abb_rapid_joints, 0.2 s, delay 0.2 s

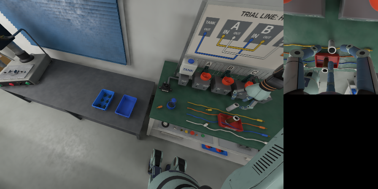R joints 27 35 76 6 60 86, 510 -260 109, 0 0 -100, -43 -90 0, 58, tips 0 -37 146, 32 19 147, -32 19 147. Torso joints 192. Base. Camera 43 231 647, 51 17 -84, 31 -95 0
MoveAbsJ [26.6,34.5,75.8,5.6,60.2,86.4], vmax, fine, tool0;
g_MoveTo 57.6;
Set_thumb [0.0,-36.8,146.2];
Set_index [31.6,18.6,146.5];
Set_middle [-31.9,18.6,146.6];
Set_torso [191.8];
Set_base [0.0,0.0,0.0];

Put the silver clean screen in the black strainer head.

MoveAbsJ [26.9,36.2,77.6,5.9,56.8,85.7], vmax, fine, tool0;
g_MoveTo 47.4;
Set_thumb [0.0,-32.8,146.2];
Set_index [27.6,15.6,146.5];
Set_middle [-27.9,15.6,146.6];
Set_base [0.0,-0.1,0.0];
